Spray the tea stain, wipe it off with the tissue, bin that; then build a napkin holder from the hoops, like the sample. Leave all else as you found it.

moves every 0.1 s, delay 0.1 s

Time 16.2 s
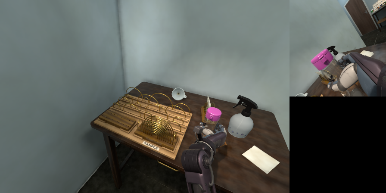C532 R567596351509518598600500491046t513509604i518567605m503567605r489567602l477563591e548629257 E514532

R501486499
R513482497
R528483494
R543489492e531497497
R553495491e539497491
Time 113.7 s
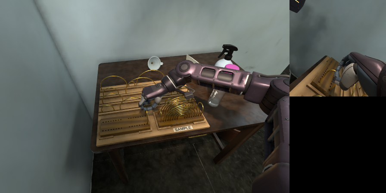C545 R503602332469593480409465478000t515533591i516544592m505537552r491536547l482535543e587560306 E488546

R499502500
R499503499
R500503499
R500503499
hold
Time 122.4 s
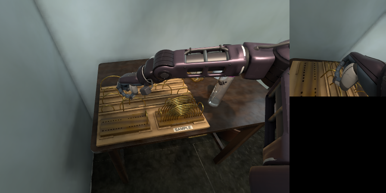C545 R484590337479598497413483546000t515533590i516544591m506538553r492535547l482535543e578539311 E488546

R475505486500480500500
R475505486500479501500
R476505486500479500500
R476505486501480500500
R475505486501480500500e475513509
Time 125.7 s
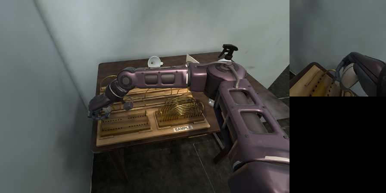C545 R461606324485598491403483481000t515533590i516544591m506538553r492535547l482535543e554558320 E488546

Rt500499500i500501500r500499500
Rt500497500i499503500r500499500
Rt500495500i499505500
Rt500493500i499508500m500499504r500499503l501498502
Rm500500505l501498503
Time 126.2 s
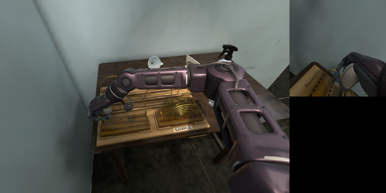C545 R461607323485598491403483481001t514530590i515548591m506538553r492535547l482535543e554558321 E488546

Rt500498500i499503500m500500505r500499506l500499505
R499498500t500501500i500499500m500500505l500499503
R501488500501501500500
R505479502500503500500i500499500m500499504r500500502l500500501
R515483505499509500500m499500502r500500502l500500501
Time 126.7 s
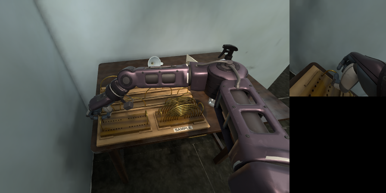C545 R462604324485598492403483481004t514527590i515551591m506537560r492534553l482533548e554557320 E488546

R523492509499516499500
R528498512499519499500m500500501l500500501e529483492
R530499513499520500500l500500502e529482490
R530500513499520500500
R530500513499520499500
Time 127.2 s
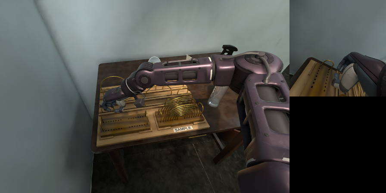C545 R474601330483598494402483510004t514527590i515551591m505537563r492534555l482533550e566549317 E488546

R530499513499520499500
R530500513498520499500
R529500513498520500500
R529500513499520500500
R529500513499519499500
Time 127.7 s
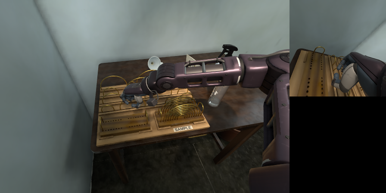C545 R490601337482598498412485545004t514527590i515551591m506537563r492534555l482533550e579545311 E488546

R530500513499520499500
R530500513499520499500
R530500513499520499500e517502487
R530500514498520499500e515501488
R529500513498520499500e515503488
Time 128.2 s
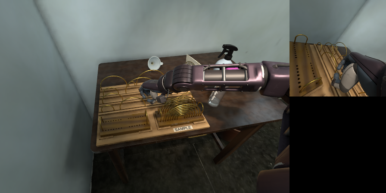C545 R506601345483599502433487573004t514527590i515551591m506537563r492534555l482533550e590547304 E488546

R529500513499520499500e513504489
R529500513499519499500e512501489
R529500513499519500500
R529500513499520499500
R528501513499520499500
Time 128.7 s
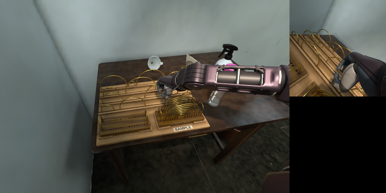C545 R521601352484599505462489592004t514527590i515551591m506537563r492534555l482533550e596547299 E488546

R526505512499518499500
R516516507499511500500
R507524503
R501521501
R500512500501500499500
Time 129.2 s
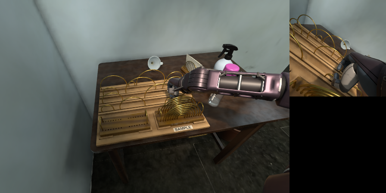C545 R530608357486599506481491598004t514527590i515551591m506537563r492534555l482533550e598551297 E488546

R499505499
R499502499
hold
hold
hold
R499505499499500500500
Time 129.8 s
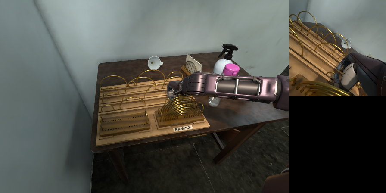C545 R530610357487599507481490598004t514527590i515551591m506537563r492534555l482533550e598552297 E488546

R499510500
R499509500
R499505500t500504500i500495500
R499502499
R499501499
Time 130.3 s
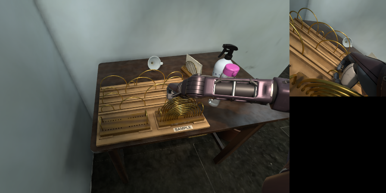C545 R530614357487599506481491598001t514529590i515549592m506537563r492534555l482533550e597554298 E488546

Rt500503500i501495500
Ri501495500
Rt500503500
Rt501502498i501497497m500500499l501500499
Rt501507495i501494494m500500497r500500498l501500498
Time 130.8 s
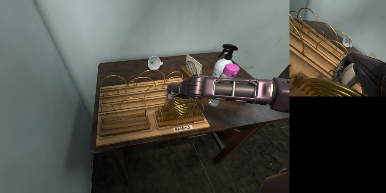C545 R530614357487599506481491598000t514532591i516545593m506537563r492534555l482533550e597554298 E488546

Rt502511493i502490492
Ri501491494m500500497r500500497l501500498
Ri502491495m500500497l500500498
R500499500r500500498
R499495500m500500497r500500498l500500498
R499484500r500500498
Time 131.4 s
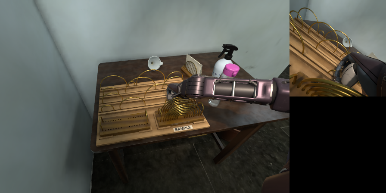C545 R530614357487599506481491598000t515533589i516544591m506537558r492534552l482533547e597554298 E488546

R497473498e501486498
R486469493m500500498r500500498l500501498e496483503
R472472486
R459483480
R453493477m500501498r499501499l500501499
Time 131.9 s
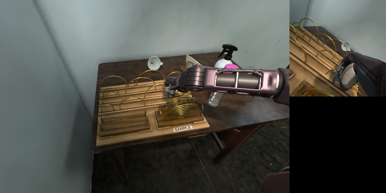C545 R525603355487599506481491598000t515533589i516544591m506537555r492533549l482534545e595549300 E488546

R450498475e467496526
R449499475e463494526
R449499475e456494526
R450499475499500501500r500501499l500501499e451488523
R450499474e447476519
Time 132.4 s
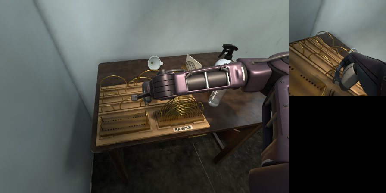C545 R500601342487599506482491598000t515533589i516544591m506538553r491534548l482535544e577546312 E488546

R453501476e442470513
R468508483e455478507
R485515492e473491503
R497515498500500500500e489501502
R500509500
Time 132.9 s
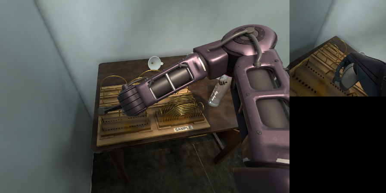C545 R482604333486599506482492598000t515533589i516544591m506538553r492535547l482536543e555536318 E488546

R499504499
R499502499
hold
hold
hold
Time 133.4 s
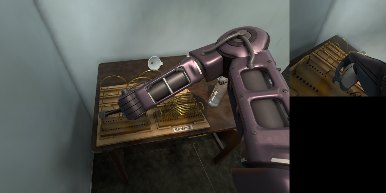C545 R482607333486599506482492598000t515533589i516544591m506538553r492535547l482536543e553537319 E488546

R499501499500498496500
R499503499500496492500
R499504500500497493500
R499503500
R500503499
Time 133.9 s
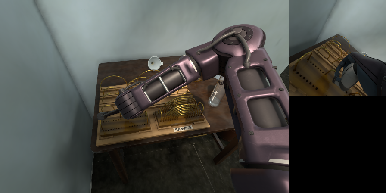C545 R482608333494600505478494597000t515533589i516544591m506538553r492535547l482536543e551536319 E488546

R500503499
R499503499
R499503499
R499503499
hold
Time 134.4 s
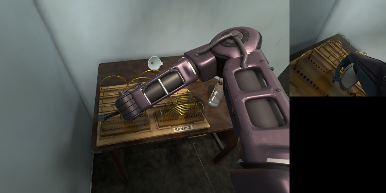C545 R482610333494600505478494597000t515533589i516544591m506538553r492535547l482536543e551537319 E488546

hold
hold
R499502500
R499505500
R500506499
R500505499t501508496i501493496r500501500
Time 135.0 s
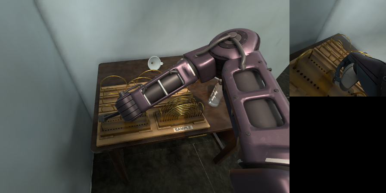C545 R482611333494600505478494597000t515533589i516544591m506538553r492535547l482536543e550539320 E488546

Rt500503499i500498499
R499501499t500499500i499501500r500499500
Rt500496500i497503499r500499500
Rt500494501i499505500
Rt500493501i499507500m500499504r500500503l500498502
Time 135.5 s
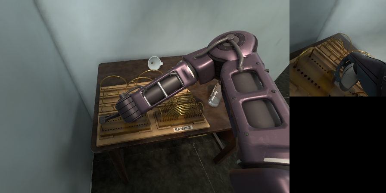C545 R482612333494600505478493597000t515532589i516545591m506538553r492535547l482536543e550540320 E488546

Rt500496501m500500505r500499503l500499502
Rt499499500m500500505r500499506l500499504
R499497499t500501500i500500501m499500506r500499506l501499506
R499486500t500504499i500496499r500500504l501499504e501487497
R500475503t500501500i500501500r500500503l501499503
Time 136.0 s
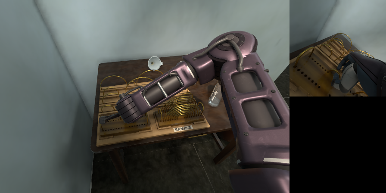C545 R482612333494600505478494597006t515526590i515552591m506537559r492534553l482534547e550540320 E488546

R501471517i500500501
R502473534500500501500i500501501m500500501
R502479546500501502500e511492496
R502483551500501503500e507496498
R503485552e503498499
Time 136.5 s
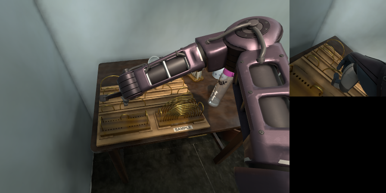C545 R483600345492600505478494597004t515528590i515552592m505537562r492533556l482533550e555532317 E488546

R503485552501501502500e499502501
R503486551501501502500e495504502
R503487551501501502500e491506503
R503492550501501502500e487511505
R502500547501501503500e484516506
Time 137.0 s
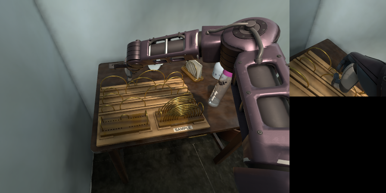C545 R485593372489599505480493598004t515527590i515552592m505537562r492533556l482533550e553533318 E488546

R501521533
R500539517
R500542504
R500534500
R499521498
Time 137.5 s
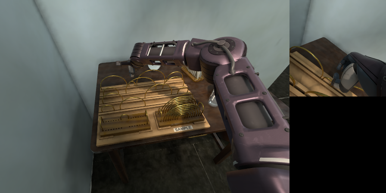C545 R485604387486599505481492598004t515527590i515552592m505537562r492533556l482533550e547544320 E488546

R499512498
R499505499
hold
R499500499
hold
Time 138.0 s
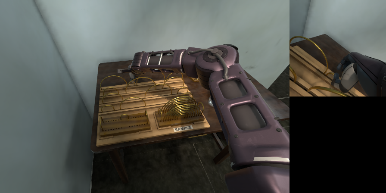C545 R485610387486599506481492598004t515527590i515552592m505537562r492533556l482533550e546548321 E488546

hold
R500505498501501500500
R501509498
R501509499e498501500
R501505499t500505501i500495500e499500500
R501504499500500499500
